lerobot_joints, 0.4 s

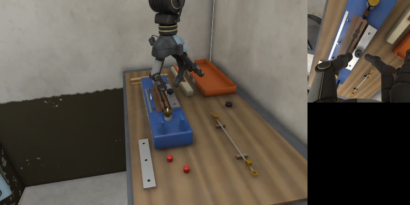R joints 3 34 2 105 -2 42 10, 703 -16 122, 0 0 -100, 98 -17 0, 33, tips 0 -30 175, 30 125 156, 0 27 178, -30 123 158. Torso joints 496. Camera 194 -494 455, 57 65 -50, 72 -69 -7
{"j1.pos": 3.3, "j2.pos": 33.7, "j3.pos": 2.4, "j4.pos": 104.8, "j5.pos": -1.9, "j6.pos": 41.8, "j7.pos": 10.2, "grip.pos": 22, "thumb_x.pos": 0.0, "thumb_y.pos": -29.8, "thumb_z.pos": 175.4, "index_x.pos": 30.3, "index_y.pos": 125.0, "index_z.pos": 156.4, "middle_x.pos": 0.0, "middle_y.pos": 26.9, "middle_z.pos": 178.0, "ring_x.pos": -30.3, "ring_y.pos": 123.1, "ring_z.pos": 158.5, "t1.pos": 496.2}

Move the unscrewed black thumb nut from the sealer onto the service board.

{"j1.pos": -0.4, "j2.pos": 34.5, "j3.pos": -2.4, "j4.pos": 105.0, "j5.pos": 2.2, "j6.pos": 40.7, "j7.pos": 26.2, "grip.pos": 22, "thumb_x.pos": 0.0, "thumb_y.pos": -29.9, "thumb_z.pos": 175.3, "index_x.pos": 30.3, "index_y.pos": 124.7, "index_z.pos": 156.4, "middle_x.pos": 0.0, "middle_y.pos": 27.1, "middle_z.pos": 178.5, "ring_x.pos": -30.3, "ring_y.pos": 125.3, "ring_z.pos": 156.3, "t1.pos": 496.2}
